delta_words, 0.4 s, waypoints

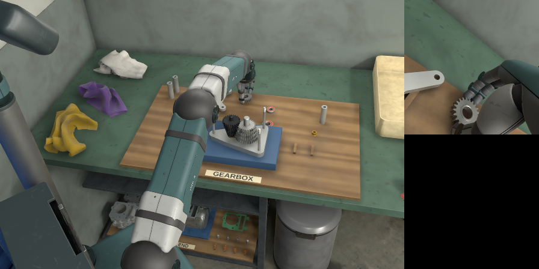R 84 903 1188, -3 100 2, 39 0 92, 39, tips 15 19 124, 23 72 125, 7 73 125. Base. Camera 930, -5 67 74, 100 7 0

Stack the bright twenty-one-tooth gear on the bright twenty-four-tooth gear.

R left 2 up 32 near 21 tipaway 0 close 15t500511498i500496499m500494499 B500500500
